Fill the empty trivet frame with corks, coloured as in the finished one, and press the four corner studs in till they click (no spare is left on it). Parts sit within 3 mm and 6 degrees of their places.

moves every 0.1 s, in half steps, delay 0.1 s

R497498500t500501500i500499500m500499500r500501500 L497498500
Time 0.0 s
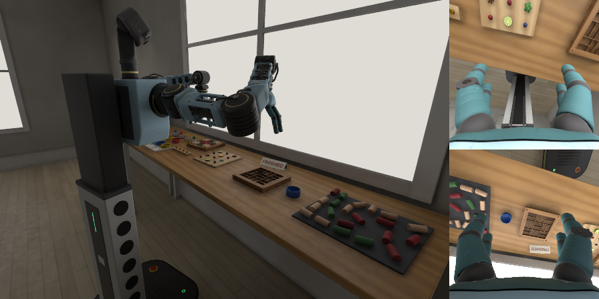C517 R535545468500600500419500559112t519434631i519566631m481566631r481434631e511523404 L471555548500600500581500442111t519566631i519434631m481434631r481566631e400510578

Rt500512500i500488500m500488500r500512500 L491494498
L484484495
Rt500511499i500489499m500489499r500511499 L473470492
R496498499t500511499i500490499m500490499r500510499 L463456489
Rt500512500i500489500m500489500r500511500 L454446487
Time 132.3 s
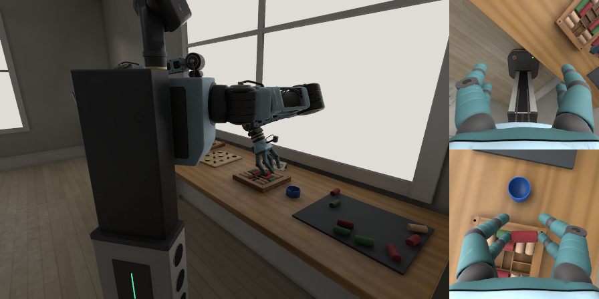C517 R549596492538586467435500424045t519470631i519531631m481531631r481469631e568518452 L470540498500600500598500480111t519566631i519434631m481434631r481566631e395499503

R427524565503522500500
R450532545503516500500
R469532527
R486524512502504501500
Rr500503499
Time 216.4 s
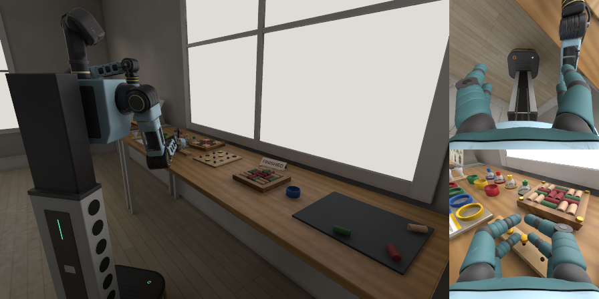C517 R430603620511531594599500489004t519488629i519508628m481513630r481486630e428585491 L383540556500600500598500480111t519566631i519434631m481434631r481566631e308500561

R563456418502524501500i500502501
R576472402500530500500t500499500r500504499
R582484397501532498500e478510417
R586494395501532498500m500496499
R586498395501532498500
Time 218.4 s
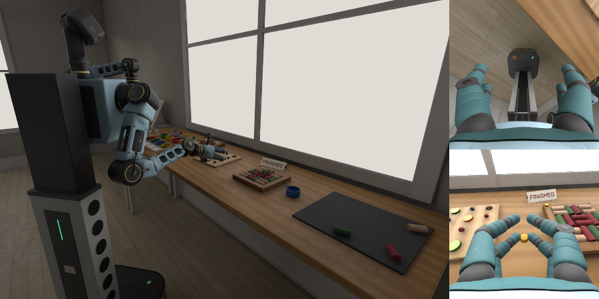C517 R501594532579531552555501416009t519487630i519512629m481514630r481486630e412579441 L383540556500600500598500480111t519566631i519434631m481434631r481566631e308500561

R565518416501526498500e492500501
R546524440501518498500
R529528459500512500500
R513520480
R506510489500504500500
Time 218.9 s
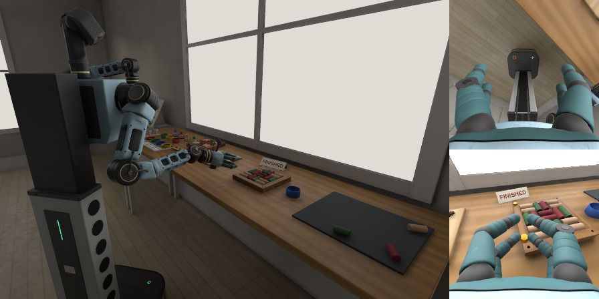C517 R512598518586531541543500410009t519487630i519512629m481514630r481486630e411579441 L383540556500600500598500480111t519566631i519434631m481434631r481566631e308500561

hold
hold
hold
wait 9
R498500499
R498506499
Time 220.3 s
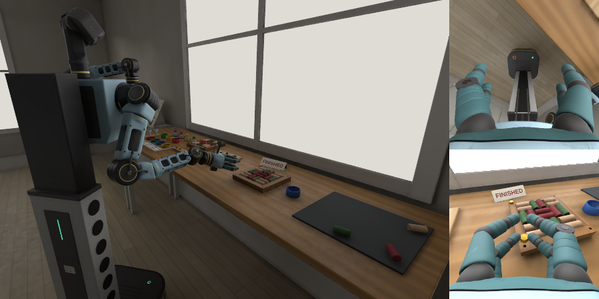C517 R513600517587531539541500409009t519487630i519512629m481514630r481486630e410580442 L383540556500600500598500480111t519566631i519434631m481434631r481566631e308500561

R498510499
R500512497498500499500
R500512497
R500512497
R498514499
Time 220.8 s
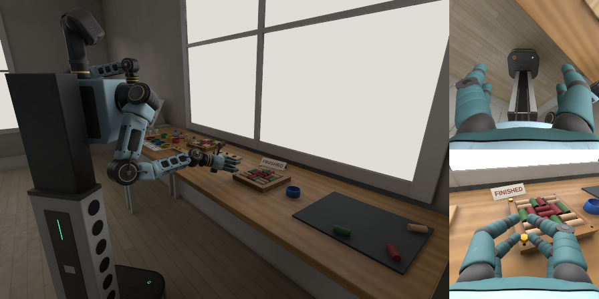C517 R513603517587531539541499409009t519487630i519512629m481514630r481486630e409580443 L383540556500600500598500480111t519566631i519434631m481434631r481566631e308500561

R498512499
R498512499
R498510499
R498510499
R498508499
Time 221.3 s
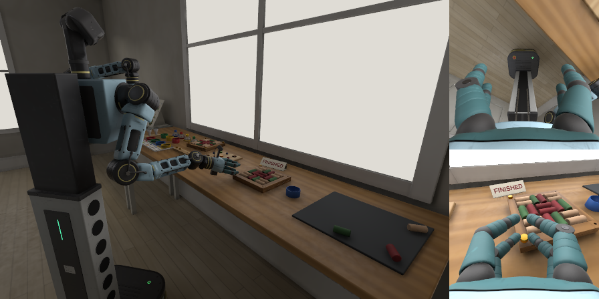C517 R513605517587531539541499409009t519487630i519512629m481514630r481486630e408580444 L383540556500600500598500480111t519566631i519434631m481434631r481566631e308500561

hold
hold
hold
hold
hold
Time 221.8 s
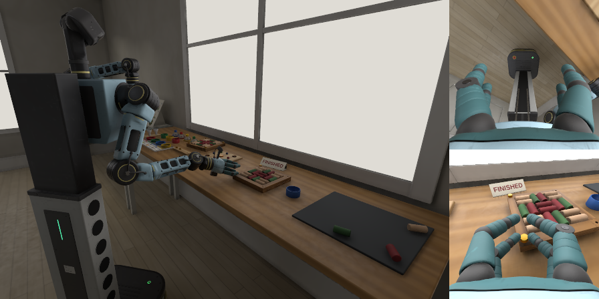C517 R513606517587531539541499409009t519487630i519512629m481514630r481486630e408581445 L383540556500600500598500480111t519566631i519434631m481434631r481566631e308500561

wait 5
Rt500499501i500501501m500498499r500502499
Rt500497501i500504501m500501500r500499500
R500494497t500496502i500506502m500503501r500497501
R500492497t500497501m500503501r500497501
R498488499
R498488499
Rm500501500r500499500
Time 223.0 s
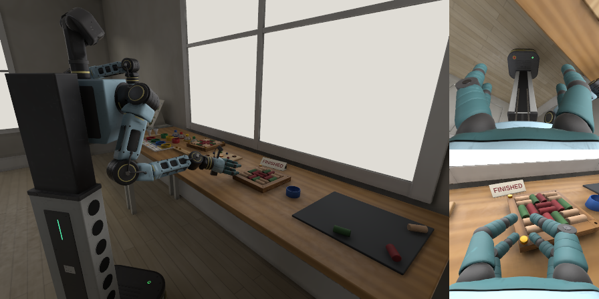C517 R513605517587531539541499409018t519483631i519517631m481517631r481483631e408581445 L383540556500600500598500480111t519566631i519434631m481434631r481566631e308500561

hold
hold
Rt500505500i500495500m500494500r500505500
Rt500506500
R498498499t500506500i500495500m500494500r500505500
Rt500506500i500495500m500494500r500506500
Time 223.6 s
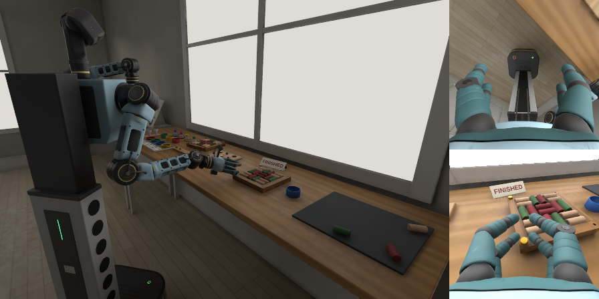C517 R513604517587531539541499409012t519486631i519514631m481514631r481486631e409580444 L383540556500600500598500480111t519566631i519434631m481434631r481566631e308500561

Rt500506500i500495500m500494500r500505500
Rt500506500i500495500m500494500r500506500
Ri500495500m500495500r500506500
R498500499t500501500i500497500m500499500r500503500
R498502499t500507497i500491496m500490496r500509496
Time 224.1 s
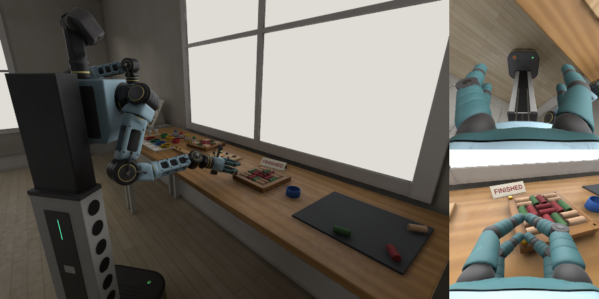C517 R513604517587531539541499409000t519494632i519508631m481507632r481493632e409580444 L383540556500600500598500480111t519566631i519434631m481434631r481566631e308500561

R498508499t500509496i500488495m500487494r500512494
R498514499t500505498i500495498m500493497r500506497
R498518499i500495498e503502502
R498520499e506500499
R500524497t500503498m500494497r500505497e508500496
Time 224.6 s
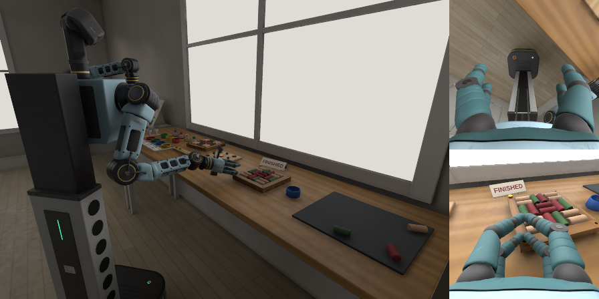C517 R513606517587530539541499409000t519495631i519508631m481506632r481494631e408581445 L383540556500600500598500480111t519566631i519434631m481434631r481566631e308500561

R500526497m500494497e507500498
R500526497i500495497r500504498e504502498
R500524497e500502500
R501516496i500496498m500495498
R501504496t500503499
